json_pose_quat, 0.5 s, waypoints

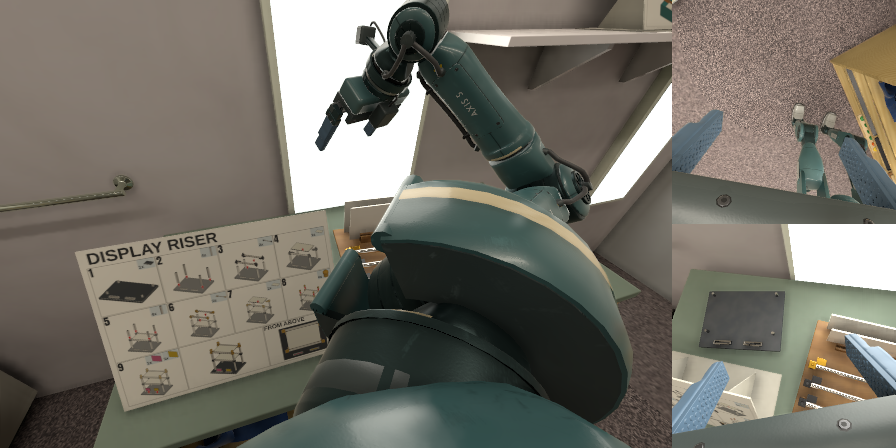R 267 -535 388, 54 -25 -80, -42 -91 -1, 110. L 415 339 300, 0 0 -100, 0 -100 0, 110. Base. Head -64 38. Camera 67 -77 568, 34 -71 -62, -90 -44 0
{"right": {"position": [0.267, -0.535, 0.388], "rotation": [0.065, 0.927, -0.207, 0.307], "gripper": 0.110}, "left": {"position": [0.415, 0.339, 0.300], "rotation": [0.000, 1.000, 0.000, 0.000], "gripper": 0.110}, "base": [0.000, 0.000, 0.000], "head": [-1.117, 0.669]}

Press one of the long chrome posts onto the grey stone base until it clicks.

{"right": {"position": [0.143, -0.674, 0.403], "rotation": [0.066, 0.930, -0.263, 0.246]}}
